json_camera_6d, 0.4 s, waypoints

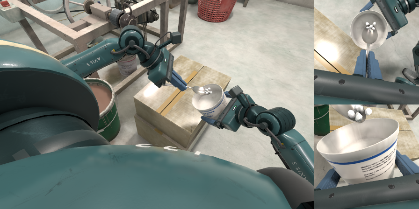R 206 7 566, -37 -17 91, 60 -79 10, 103. L 81 -61 504, 70 51 50, -14 79 -60, 6. Camera 962, 0 -60 -80
{"right": {"position": [0.206, 0.007, 0.566], "rotation": [-0.705, -0.588, -0.396, 0.603, -0.791, 0.103], "gripper": 0.103}, "left": {"position": [0.081, -0.061, 0.504], "rotation": [0.695, -0.351, -0.627, -0.144, 0.787, -0.601], "gripper": 0.006}}

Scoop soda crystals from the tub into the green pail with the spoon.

{"right": {"position": [0.205, 0.007, 0.565], "rotation": [-0.706, -0.588, -0.396, 0.602, -0.792, 0.102], "gripper": 0.098}, "left": {"position": [0.067, -0.069, 0.498], "rotation": [0.677, -0.368, -0.638, -0.144, 0.784, -0.604], "gripper": 0.000}}
